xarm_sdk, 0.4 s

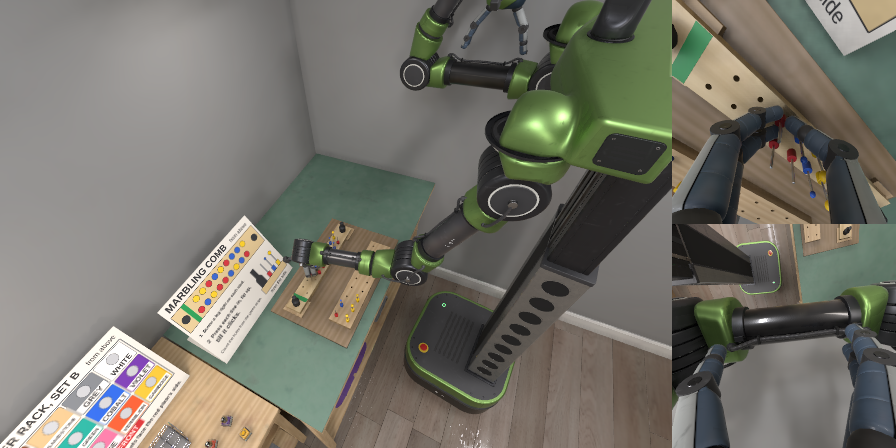R 260 -219 1526, 0 0 -100, 100 0 0, 126, tips 0 -75 146, 12 74 147, -12 74 147. L 614 311 847, 0 0 -100, 72 -70 0, 1, tips 0 10 145, 12 -9 146, -12 -9 146. Base. Camera 77 759 1898, 42 -50 -76, -83 -55 -9
right.set_servo_cartesian([260.1, -219.4, 1525.6, -179.9, 0.1, 90.0])
right.set_gripper_position(850)
right.move_thumb(0.0, -74.8, 145.6)
right.move_index(11.5, 73.6, 146.7)
right.move_middle(-11.5, 73.6, 146.7)
left.set_servo_cartesian([613.7, 310.7, 847.4, -179.8, -0.1, 45.8])
left.set_gripper_position(10)
left.move_thumb(0.0, 9.6, 145.2)
left.move_index(11.5, -9.4, 146.3)
left.move_middle(-11.5, -8.6, 146.1)
base.move(0.0, 0.0, 0.0)

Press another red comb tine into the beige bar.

right.set_servo_cartesian([260.2, -219.2, 1525.6, -179.9, 0.0, 90.0])
left.set_servo_cartesian([613.3, 311.6, 871.7, -179.8, -0.1, 45.8])
left.set_gripper_position(68)
left.move_thumb(0.0, 15.1, 145.3)
left.move_index(11.5, -13.6, 146.1)
left.move_middle(-11.5, -13.7, 146.0)
